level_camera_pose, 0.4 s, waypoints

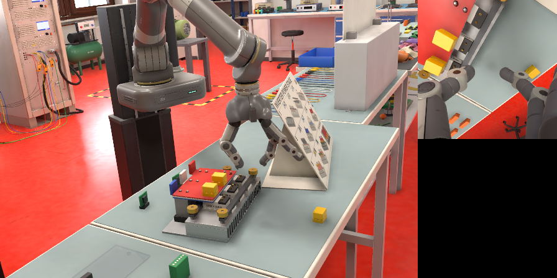R 72 445 1072, 0 100 1, 99 0 11, 41, tips 0 -33 175, 30 114 166, 0 31 177, -30 117 164. Base. Camera 606, -3 34 94, 100 8 0
R518611518500600501599500511041t500500500i500500500m500500500r500500500 B500500500

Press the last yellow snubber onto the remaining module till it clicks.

R544621509500600500577500564043t500498501i500507494m500501500r500508494
